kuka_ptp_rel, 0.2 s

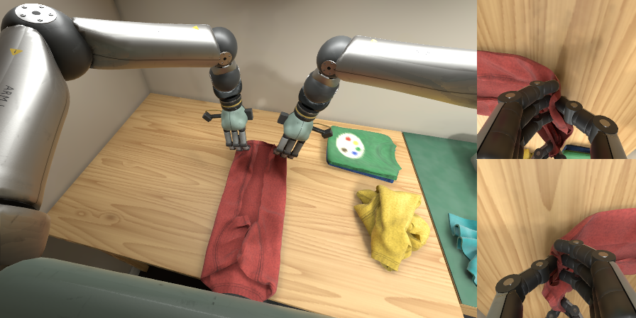R joints 102 21 -107 86 -68 19 -22, 574 -54 99, -5 21 -98, -100 3 5, 0, tips 0 -6 142, 23 6 144, 0 12 146, -23 7 144. L joints 104 23 -111 85 -67 23 -29, 578 82 97, -7 -20 -98, 100 -5 -6, 2, tips 0 7 142, 23 -6 145, 0 -12 147, -23 -7 145. Torso joints 661. Base. Head 10 52. Camera 131 13 600, 60 11 -79, 17 -99 0

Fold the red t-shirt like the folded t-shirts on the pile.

R: PTP_REL {A1 2.02, A2 3.33, A3 2.59, A4 8.21, A5 -1.08, A6 -2.38, A7 4.72}
R: GRIP(0.0)
L: PTP_REL {A1 2.20, A2 4.14, A3 2.60, A4 8.55, A5 -0.71, A6 -2.74, A7 4.22}
L: GRIP(0.0)
